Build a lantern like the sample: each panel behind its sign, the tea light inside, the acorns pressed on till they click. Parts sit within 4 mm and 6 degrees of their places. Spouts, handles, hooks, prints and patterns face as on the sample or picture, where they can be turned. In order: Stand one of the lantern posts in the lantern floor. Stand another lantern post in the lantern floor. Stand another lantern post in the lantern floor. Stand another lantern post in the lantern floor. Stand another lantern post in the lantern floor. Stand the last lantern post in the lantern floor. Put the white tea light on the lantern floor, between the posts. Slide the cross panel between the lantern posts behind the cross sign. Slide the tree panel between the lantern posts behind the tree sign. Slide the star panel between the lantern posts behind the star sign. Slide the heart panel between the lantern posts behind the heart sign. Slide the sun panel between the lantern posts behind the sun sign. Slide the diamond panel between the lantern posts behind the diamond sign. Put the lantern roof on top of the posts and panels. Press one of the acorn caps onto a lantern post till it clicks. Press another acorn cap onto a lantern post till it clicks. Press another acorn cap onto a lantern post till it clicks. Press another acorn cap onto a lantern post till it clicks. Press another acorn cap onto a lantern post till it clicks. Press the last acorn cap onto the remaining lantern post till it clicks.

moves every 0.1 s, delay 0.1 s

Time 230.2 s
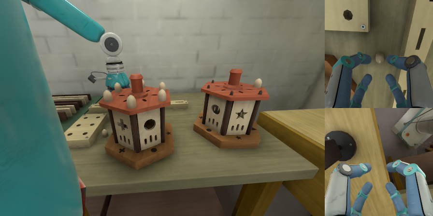C525 R607503220500600500443500582039t500474623i526500623m500526623r474500623e607459144 L459549366500600500422501563040t500526624i526500623m500473623r473500623e403452335 E552524

hold
hold
hold
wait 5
L497502500
hold
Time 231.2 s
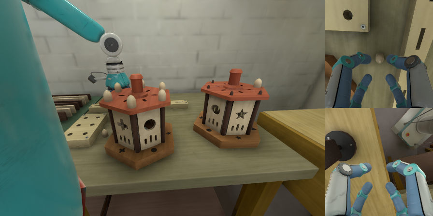C524 R607503220500600500443500582039t500474623i526500623m500526623r474500623e607459144 L459549366500600500422500563040t500526624i526500623m500473623r473500623e403452335 E552524

hold
L497511501t500497500i498500500m500502500r501500500
L497520501t500494500i495500500m500505500r505500500
L497522501t500494500
L498518501t500494500i495500500m500505500r505500500
L498510500t500494500i495500500m500505500r505500500
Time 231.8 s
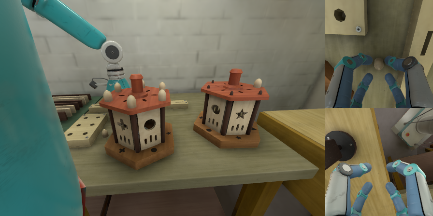C525 R607503220500600500443500582039t500474623i526500623m500526623r474500623e607459144 L459556367500600500422500563032t500522624i523500623m500476623r476500623e404455337 E552524

L498504499t500494500i495500500m500505500r505500500
Lt500494500i495500500m500505500r505500500
Lt500494500i495500500m500505500r505500500
Lt500494500i495500500m500505500r505500500
Li495500500r505500500
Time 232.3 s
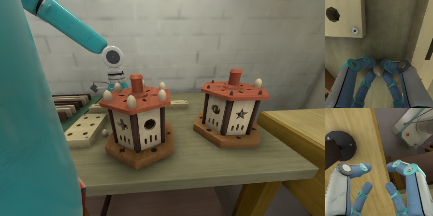C524 R607503220500600500443500582039t500474623i526500623m500526623r474500623e607459144 L459558367500600500422500563017t500513624i516500623m500483623r483500623e405457338 E552524

Lt500499499i494500500m500501499
Li494500500r500500499
Lt500487493i487500492m500516492r515500492
L498501500t500478487i475500482m500529483r527500482
L498493500t500476485i471500477m500532478r532500477
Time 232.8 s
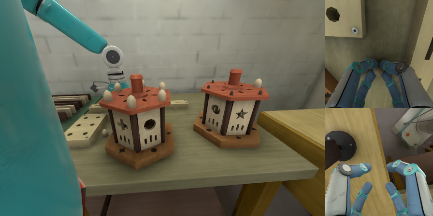C524 R607503220500600500443500582039t500474623i526500623m500526623r474500623e607459144 L459558367500600500422500563014t500511624i512500624m500484623r485500623e405457338 E552524

L498482499t500481489i477500484m500528483r527500483
L501470498t500482489m500528482
L506460498r526500483
L515457497t500482488i477500483m499529481r527500482
L525460495
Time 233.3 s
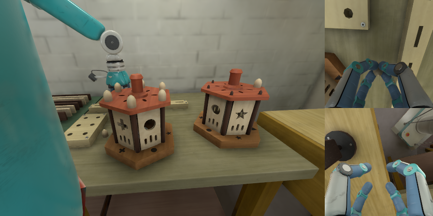C524 R607503220500600500443500582039t500474623i526500623m500526623r474500623e607459144 L461545367500600501422500563011t500509623i510500623m500484623r486500623e402451334 E552524

L533465494t500481487i476500482m499530480r528500480
L539471493t500480487m499531479
L542477491i475499482m499531479r529499480
L544481489i474499481m499532478r530499479
L545483488t500479486i474499480m499533477r530499478e551525530
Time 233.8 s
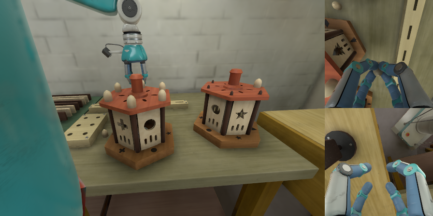C524 R607503220500600500443500582039t500474623i526500623m500526623r474500623e607459144 L481526363500600501422500563011t500508623i510500622m500484623r486500623e408453339 E552524

L546484487i473499480m499533477r531499478e555521527
L546484485t500479485i473499479m499534476r531499477
L545484484t500478485i472499478m499534475r532499476
L544485483i472499478m499534475r532499476
L544485481t499478484i471499477m499535474r533499475
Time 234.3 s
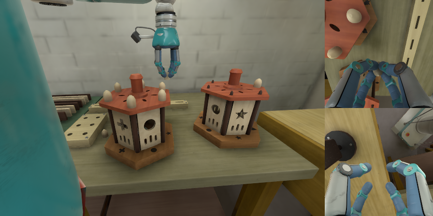C525 R607503220500600500443500582039t500474623i526500623m500526623r474500623e607459144 L507517355500600501422499563011t500508623i510500622m500484623r487500623e429460348 E552524

L544484480499500499500t499477484i471499476m499535473r533499474
L544484479t499477483i470499475m499536472r533499473
L543484477i470499475m498536472r534499473
L542484476t499477483i470498475m498536472r534499473
L542485475i470498476m498537472r534498473e563497487
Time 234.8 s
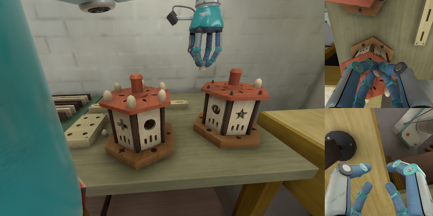C525 R607503220500600500443500582039t500474623i526500623m500526623r474500623e607459144 L532508344500600500422500563011t500508623i510500622m500484623r487500623e455462350 E552524

L542488473i470498476m498536472r534498473
L541492471t499477484i470498476m498536472r534498473
L539500472t499477484i470498476m498536472r534498473
L533516476t499477484i470498476m498537472r534498473
L524529482t499477484i470498476m498536472r534498473
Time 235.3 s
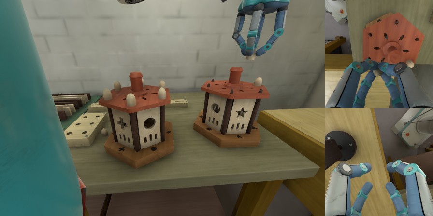C525 R607502220500600500443500582039t500474623i526500623m500526623r474500623e607459144 L555502329500600500422500563011t500508623i510500622m500484623r487500623e481458343 E552524

L511531490t499477484i470498476m498536472r534498473
L502525496t499480486i471498476m498535472r533498473
L498514498t499480486i471498476m498536471r533498472
Lt499481486i472498476m498536471r533498472
Lt499481486i472497476m498536471r533498472
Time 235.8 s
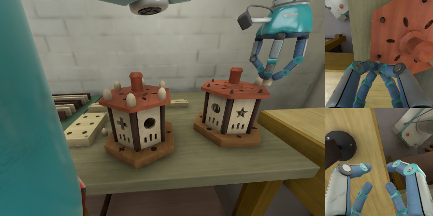C525 R607502220500600500443500582039t500474623i526500623m500526623r474500623e607459144 L563514324500600500422500563007t500506622i509500622m500485623r488500622e488465340 E552524

Lt499481486i472497476m498536471r533497472
Lt499481486i472497476m498536471r533497472
Lt499481486i472497476m498536471r534497471
Lt499481486i472497476m498536471r534497471
L498500499t499481486i472497476m498536471r534497471
Lt499481487i472497477m498536471r534497471
Lt499481487i472497477m498536471r534497471
Lt499481487i472497477m497536471r534497471
Lt499481487i472497477m497536471r534497471
L495501499499500498500t499482487i472497477m497536471r534497471
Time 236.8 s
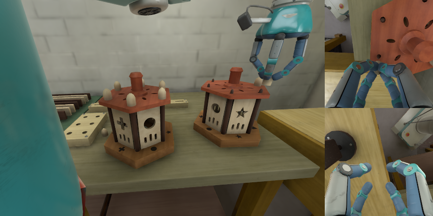C525 R607502220500600500443500582039t500474623i526500623m500526623r474500623e607459144 L563514324500600500422500563007t500506622i509500622m500486623r488500622e487465340 E552524

L491503499497500494500t499482487i472497477m497536471r534497471
L490506500497500493500t499482487i472496477m497536470r534497470
L493507500t499482487i472496477m497536470r534497470
L497506499t499482488i472496477m497536471r534497470
L499505499t499482488i472496477m497536471r534497470
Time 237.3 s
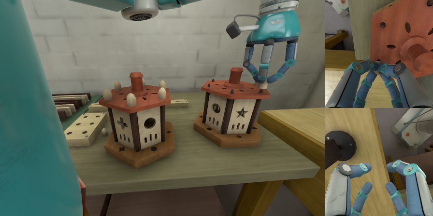C525 R607502220500600500443500582039t500474623i526500623m500526623r474500623e607459144 L560516324507600497423508563007t500506622i509500622m500486623r488500622e482467343 E552524

L498504499t499482488i472496477m497536471r534497470
Lt499482488i472496477m497536470r534496470
Lt499482488i472496477m497536470r534496470
Lt499482488i472496477m497536470r534496470
Lt499483488i473496477m497536470r534496470
L498503499t499483488i473496477m497536470r534496469
L498507499500500499500t499483488i473496477m497536470r534496469
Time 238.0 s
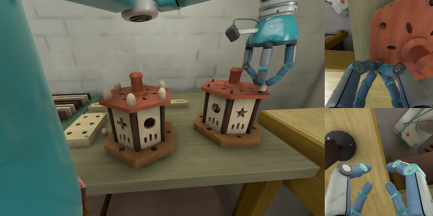C525 R607502220500600500443500582039t500474623i526500623m500526623r474500623e607459144 L560518324507600497423507563007t500506622i509500622m500486623r488500622e482468343 E552524

L497509499t499483489i473496478m497536471r534496470
L496509499t499483489i473496478m497535471r533496472e510505495
L497511499t499483489i473495478m497535471r533496472
Lt499483489i473495478m497536471r533496472
L497510500t499483489i473495478m497536471r533496472
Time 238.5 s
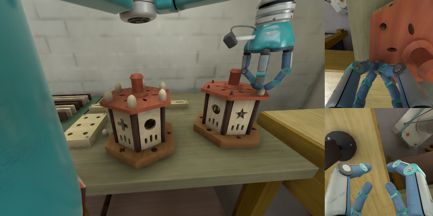C524 R607503220500600500443500582039t500474623i526500623m500526623r474500623e607459145 L560520325509600497423509563007t500506622i509500622m500485623r488500622e481469344 E552524

Lt499484489i473495478m497535471r533496472
Lt499484489i473495478m497535471r533496471
L497508500t499491495i485498490m498521488r519498488
L498505499t500500501i499500500m500501500r501500500
L499503499t500502500i502500500m500499500r499500500
Lt500503500i503500500m500498500r497500500
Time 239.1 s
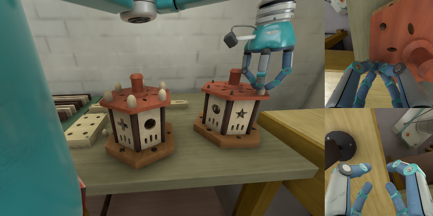C524 R607503220500600500443500582039t500474623i526500623m500526623r474500623e607459145 L560520325509600497423508563010t500507623i509500622m500484624r487500623e481469344 E552524

L498497499t500504499i504500500m500498499r496500500
L497485498t500511500i509500500m500493499r491500500
L494471501500499500500t500517500i515500501m500487499r485500500
L488463506500498500500m500491500r490500500
L477469514499497500500i509500501m500496500
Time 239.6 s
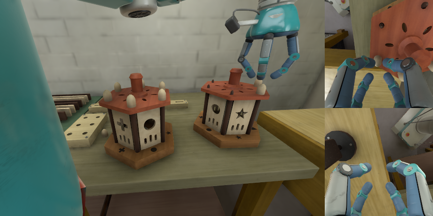C525 R607503220500600500443500582039t500474623i526500623m500526623r474500623e607459144 L559511325508600497422508562033t500521623i520500622m500475623r476500623e481466344 E552524

L465484523499496501500t500503501r499500501
L458498529500495501500
L456506530500495501500
L456510530500495501500e470505507
L457511530500495501500e473502504
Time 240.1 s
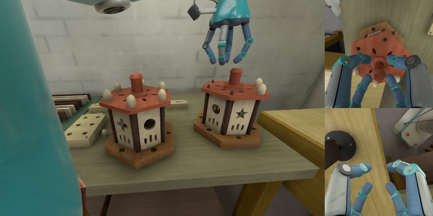C525 R607503220500600500443500582039t500474623i526500623m500526623r474500623e607459144 L540507340507600497417507555040t500526623i526500623m500473623r474500623e463463349 E552524

L457511530500495501500e474505503
L457512529500495501500e476508501
L457512530500495500500e479505500
L456514530500495501500e481506499
L457510530500495501500
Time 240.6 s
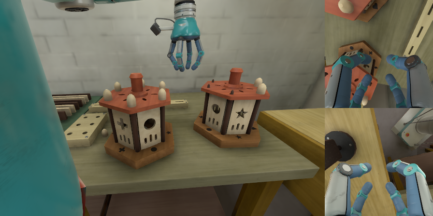C525 R607503220500600500443500582039t500474623i526500623m500526623r474500623e607460144 L517513357505600498412506547040t500526623i526500623m500473623r474500623e438462350 E552524

L457513529500495501500
L458512530501495500500
L457512530500495500500
L457512530500495501500
L457512530501495501500
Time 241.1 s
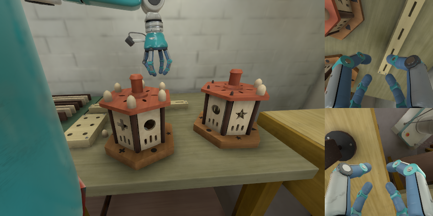C525 R607503220500600500443500582039t500474623i526500623m500526623r474500623e607459144 L494520374504600498408504539040t500526623i526500623m500473623r474500623e421459346 E552524

L457513530500495501500
L456513530500495500500
L456513530501495500500
L457512529501495501500
L457513529500495501500
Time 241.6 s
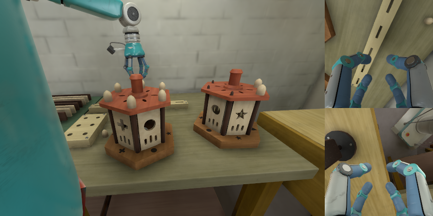C525 R607503220500600500443500582039t500474623i526500623m500526623r474500623e607459144 L471526391503600499404503530040t500526623i526500623m500473623r474500623e411457341 E552524

L457515529500495500500
L458519529501495501500
L459523527501495501500e522525516
L464528523500495500500e524528515
L471534519501496500500
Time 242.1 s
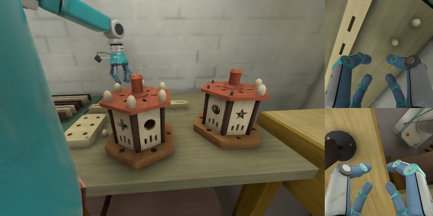C525 R607503220500600500443500582039t500474623i526500623m500526623r474500623e607459144 L449535408501600500402501520040t500526623i526500623m500473623r474500623e411461342 E552524

L480536511501497501500
L490531504
L496520499500499500500
L498509498
L498503498501499500500
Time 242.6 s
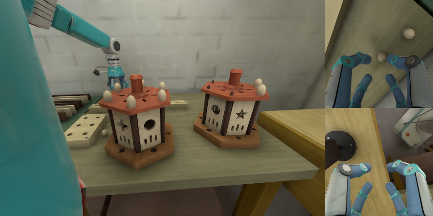C525 R607503220500600500443500582039t500474623i526500623m500526623r474500623e607459144 L443550413500600500401500516040t500526623i526500623m500473623r474500623e415470345 E552524

hold
L498501497
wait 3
L498501498
L499501498
hold
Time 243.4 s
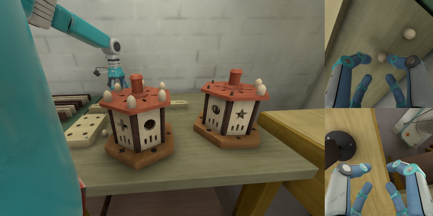C525 R607503220500600500443500582039t500474623i526500623m500526623r474500623e607459144 L443550412500600500401500515040t500526623i526500623m500473623r474500623e415470345 E552524

hold
hold
L494511499t500494500i496500501m500504501r506500500
L491520500
L492523500t500494499i495500500m500504500r506500499
L496519499t500494500i494500500m500506500r506500500
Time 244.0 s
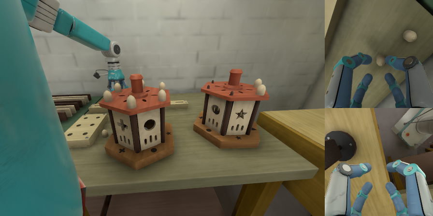C524 R607503220500600500443500582039t500474623i526500623m500526623r474500623e607459144 L442554413500600500401500515034t500522624i524500624m500475623r477500624e416473345 E552524

L498511497t500495500i494500500m500506500r506500500
Lt500495500i494500500m500505500r505500500
Lt500495500i494500500m500506500r506500500
Lt500495500i494500500m500506500r506500500
Lt500495500i494500500m500506500r506500500
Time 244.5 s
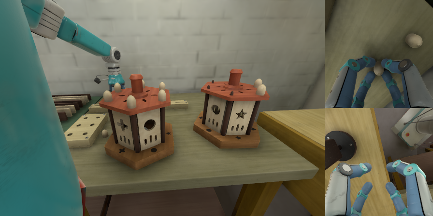C525 R607503220500600500443500582039t500474623i526500623m500526623r474500623e607459144 L441559413500600500401500515019t500515623i516500624m500482624r485500623e417476346 E552524

Lt500499500i497500499m500502499r502500499
Lt500490494i484500491m500516491r516500491
Lt500481487i472500480m500528481r528500480
Lt500476482i465500471m500534473r534500471
L498500497i466500472r533500472
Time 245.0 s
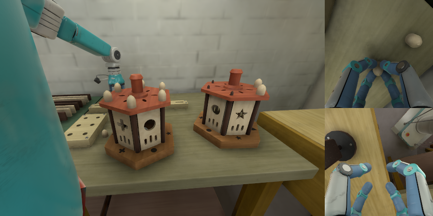C525 R607503220500600500443500582039t500474623i526500623m500526623r474500623e607459144 L441559413500600500401500515012t500511623i513500623m500485623r488500623e417476346 E552524

L498493497t500478484i467500473r533500473
L499483497
L507472493t500479485
L517465487
L527468482
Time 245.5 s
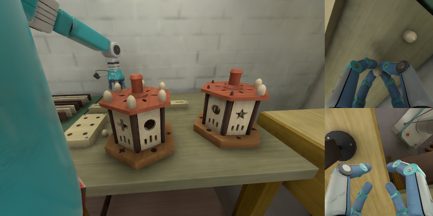C525 R607503220500600500443500582039t500474623i526500623m500526623r474500623e607459144 L443551412500600500401500515011t500510622i513500623m500486623r488500623e415471345 E552524

L535473478
L540478477e519499508
L542482476e523502510
L542484475
L542485475
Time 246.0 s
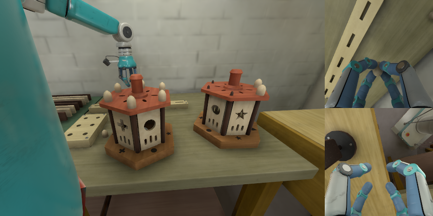C525 R607503220500600500443500582039t500474623i526500623m500526623r474500623e607459144 L463536401500600501401500515011t500510622i513500623m500486623r488500623e414462343 E552524

L543485475
L543485475
L543485476
L542485476
L542485475
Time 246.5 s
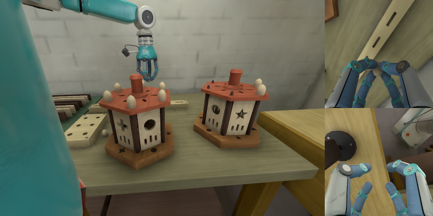C525 R607503220500600500443500582039t500474623i526500623m500526623r474500623e607459144 L488527388500600501401500516011t500510622i513500623m500486623r488500623e421462346 E552524

L542485475e548510512
L542485475e553508511
L543485475e556509509
L543485475499500499500e557509506
L543485475e560507503
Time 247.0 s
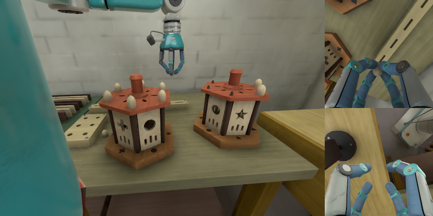C525 R607504220500600500443500582039t500474623i526500623m500526623r474500623e607459144 L513518374500600501401500516011t500510622i513500623m500486623r488500623e437463350 E552524

L543486475e560504499
L543488475
L542493476i467499473m500534473r532499474
L539498478
L525509484
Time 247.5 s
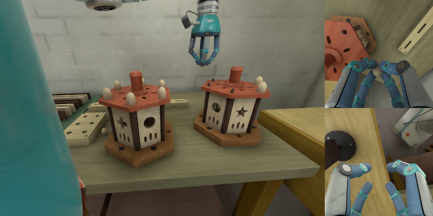C525 R607502220500600500443500582039t500474623i526500623m500526623r474500623e607458144 L537510361500600500401500516011t500510622i513500623m500486623r488500623e460461350 E552524

L510517492
L501513498
hold
hold
hold
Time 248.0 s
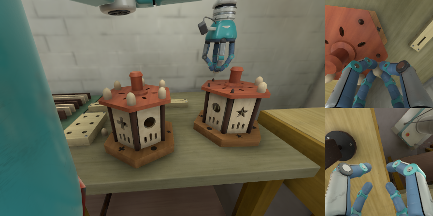C525 R607502220500600500443500582039t500474623i526500623m500526623r474500623e607458144 L545514357500600500401500516011t500510622i513500623m500486623r488500623e467464348 E552524

L497501499i467499473r532499474
Li467499473r532499474
L496503498498500503500i467499473r532499474
L494507496494500508500i467499473r532499474
L494510495494500508500i467499473r532499474e532507490
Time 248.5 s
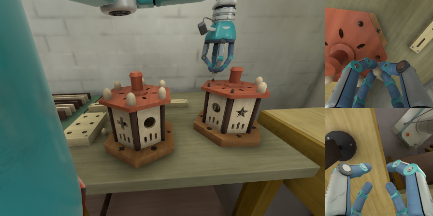C525 R607502220500600500443500582039t500474623i526500623m500526623r474500623e607458144 L544515356497600498401497516011t500510622i513500623m500486623r488500623e468464348 E552524

L495510497497500504500i467499473r532498474
L496509498i467498473r532498474
L497510499i467498473r532498474
L498509499i467498473r532498474
L497512499i467498474r532498475
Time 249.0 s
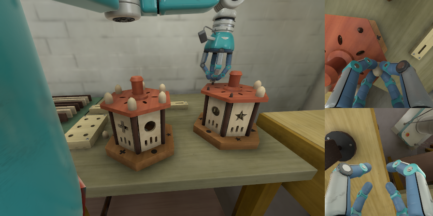C524 R607505220500600500443500582039t500474623i526500623m500526623r474500623e607460145 L543521356491599494402492516011t500510622i513500623m500486622r488500622e470468348 E552524

L496516500i467498474r532498475
L495519500t500478484m500533475r532500474
L495521500
L495520500499500502500
hold
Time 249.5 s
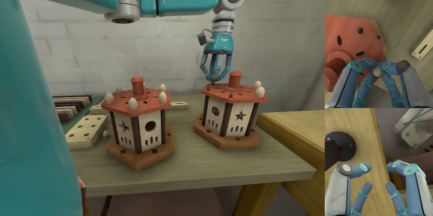C524 R607505220500600500443500582039t500474623i526500623m500526623r474500623e607460145 L543522356492600495401493516011t500511622i513500623m500486621r489500621e470469349 E552524

L496520501
hold
hold
L496513500
L496506500
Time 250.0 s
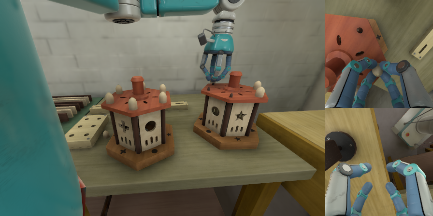C524 R607505220500600500443500582039t500474623i526500623m500526623r474500623e607460146 L543522356492599494402493516011t500510622i514500623m500486622r490500621e471469349 E552524

L497498499
L498492499
L500486500
L502486501
L501493500
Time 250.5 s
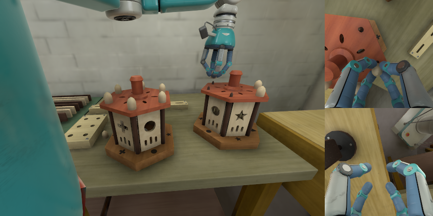C524 R607504220500600500443500582039t500474623i526500623m500526623r474500623e607460144 L543518356490599494402491516011t500510622i514500623m500486622r490500621e471467347 E552524

hold
L498500499
hold
L498502498499500500500
L498508499496500504500
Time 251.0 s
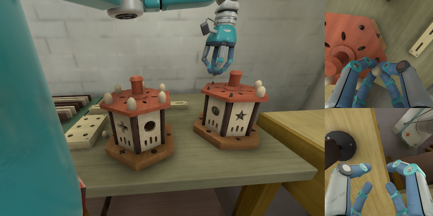C525 R607504220500600500443500582039t500474623i526500623m500526623r474500623e607459144 L544517357490599494402491516011t500510622i514500623m500486622r490500621e472466347 E552524

L498513498494501508500
L498513496495501506500
L497510496
L496508496
L497506496
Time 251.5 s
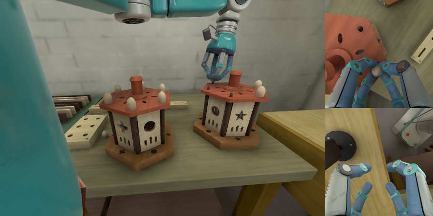C525 R607504220500600500443500582039t500474623i526500623m500526623r474500623e607460144 L544522357482597487403484517011t500510622i514500623m500486622r490500621e477469345 E552524

L498504496
L498502496500501500500
hold
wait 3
L498501495
hold
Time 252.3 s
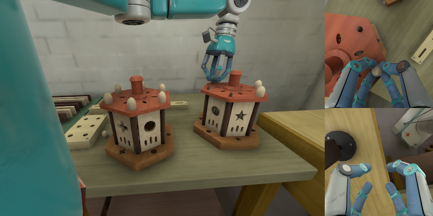C525 R607504220500600500443500582039t500474623i526500623m500526623r474500623e607460144 L544523357482597487403484516011t500510622i514500623m500486622r490500621e477470345 E552524

hold
Lt500489494i480500489m500519490r517500490
Lt500501500i499500500m500501500r501500500
Lt500501500i501500500m500499500r499500500
Lt500502499i502500499m500498499r498500499
Lt500503499i502500499m500497499r497500499
Lt500508500i507500499m500493500r492500500
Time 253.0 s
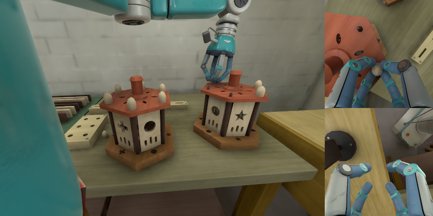C525 R607504220500600500443500582039t500474623i526500623m500526623r474500623e607460144 L544523357482597487403484516016t500513622i517500624m500484623r487500622e477470345 E552524

Lt500508501m500492500r491500501
L497500495t500506501i505500500m500496501
Lt500503501i502500500r496500501
Lr498500501
L498501495
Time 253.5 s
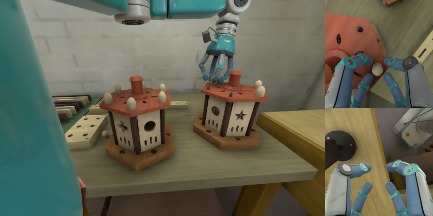C525 R607504220500600500443500582039t500474623i526500623m500526623r474500623e607460144 L543523357482597487403484516031t500522623i523500623m500477623r478500622e477470345 E552524

hold
L498499496502501497500
L497496496505500493500
L497494495508500489500
L497493496509500488500e496497502
L497495497506500491500
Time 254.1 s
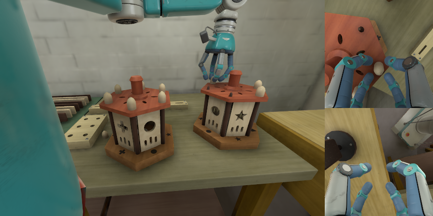C525 R607504220500600500443500582039t500474623i526500623m500526623r474500623e607460144 L544521356491599494402492516031t500522623i523500623m500477623r478500623e471469347 E552524

hold
hold
L498501499500500499500
hold
L498501499500500500500
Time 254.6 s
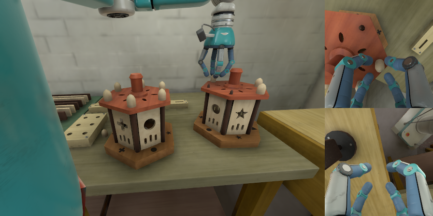C525 R607503220500600500443500582039t500474623i526500623m500526623r474500623e607459144 L544518355499600500401500516031t500522623i523500623m500477623r478500623e466465349 E552524

L498502499t500495500i495500500m500505500r505500500
L498503500
L498504500t500495500m500505500r505500500
Lt500495500i495500500m500506500r505500500
L498501499t500495500i495500500m500506500r505500500
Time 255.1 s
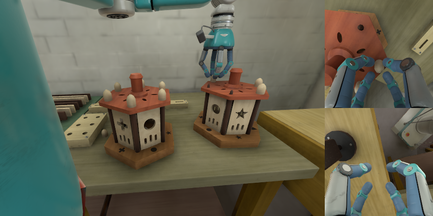C525 R607503220500600500443500582039t500474623i526500623m500526623r474500623e607459144 L544519356499600500401499516023t500517623i519500623m500482623r482500623e466466349 E552524

Lt500495500i495500500m500506500r505500500
Lt500495500i495500500m500506500r505500500
Lt500495500i495500500m500501500r501500500
Lt500500499i495500500m500501499
Lt500501499i494500500
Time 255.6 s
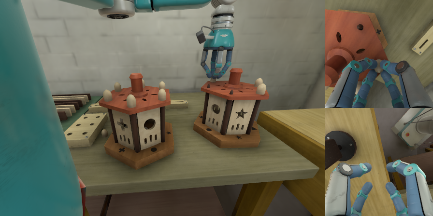C525 R607503220500600500443500582039t500474623i526500623m500526623r474500623e607459144 L544519356499600500401499516012t500512624i512500623m500486625r486500624e466466349 E552524

Lt500493496i492500495m500512494r511500495
Lt500483491i479500486m500525486r524500486
Lt500480488i476500481m500528481r529500481
Lt500482490i477500484m500527482
Lt500482488i477500482m500528480r528500480
